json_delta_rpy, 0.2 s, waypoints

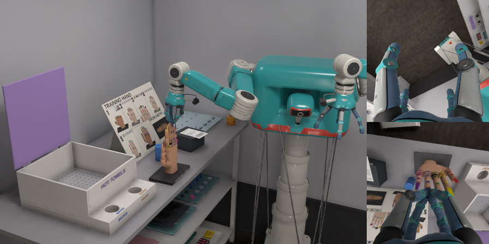R 313 -496 241, 1 -13 -99, 67 -74 10, 2, tips 0 -8 123, 7 0 123, 0 7 123, -7 0 124. L 488 148 349, 0 0 -100, 0 -100 0, 126, tips 0 73 123, 73 0 123, 0 -73 123, -73 0 123. Base. Camera 2011 64 921, -89 -27 -36, -29 96 0

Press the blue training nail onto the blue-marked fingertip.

{"right": {"position": {"x": -0.6, "y": -1.2, "z": -1.6}, "rotation": {"roll": -0.1, "pitch": 0.0, "yaw": 0.0}, "grip": 0.00, "thumb": {"thumb_x": 0.0, "thumb_y": 6.2, "thumb_z": -3.4}, "index": {"index_x": -10.8, "index_y": 0.0, "index_z": -6.2}, "middle": {"middle_x": 0.0, "middle_y": -11.4, "middle_z": -6.4}, "ring": {"ring_x": 10.0, "ring_y": 0.0, "ring_z": -5.3}}, "left": {"position": {"x": -0.7, "y": -0.6, "z": 0.0}}, "base": {"forward": -0.1, "left": 0.0, "turn_left": 0.0}}
